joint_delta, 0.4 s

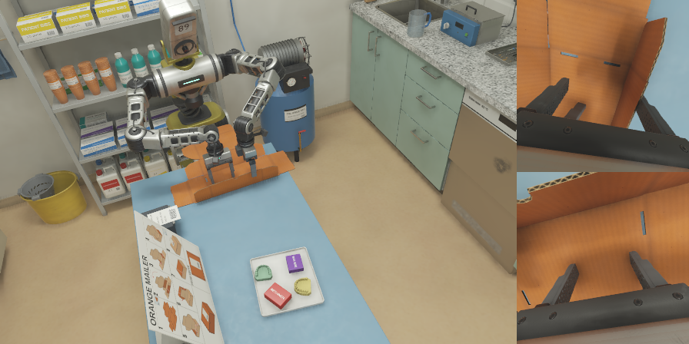R joints 80 18 -93 94 70 -83 -100, 456 -25 16, 17 -1 -99, -5 -100 0, 80. L joints 104 19 -117 79 -70 72 139, 498 89 65, -4 0 -100, 100 -7 -4, 101. Torso joints 399. Base. Camera 1748 -256 1165, -72 22 -66, 38 92 -11

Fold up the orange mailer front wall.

R490498492489492510502501 L509551476631465459574499 B500500500
